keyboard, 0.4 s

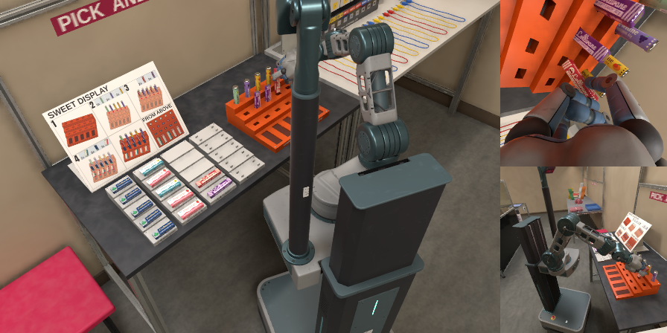R 60 888 1359, -53 69 50, -36 -71 60, 0, tips 0 23 127, 15 0 159, 0 -18 94, -20 0 162. Base. Camera 1875, -4 71 70, 100 6 0

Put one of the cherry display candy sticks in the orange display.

> a1 f4 s3 i2 e3 l3
